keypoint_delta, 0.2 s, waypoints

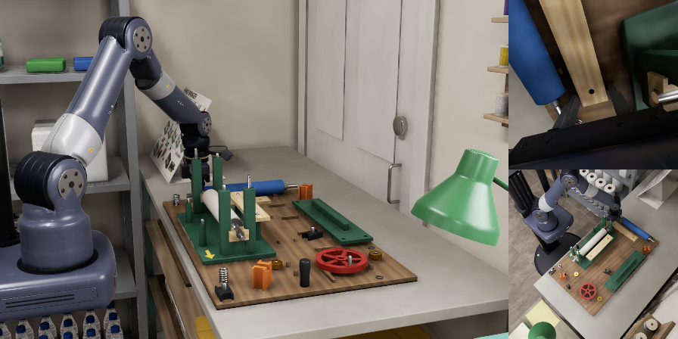R -159 509 1631, 0 100 0, 28 0 -96, 54. Base. Camera 1415, 0 25 97, 100 1 0

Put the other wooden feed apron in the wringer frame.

R500475499505499484494500519 B500501500
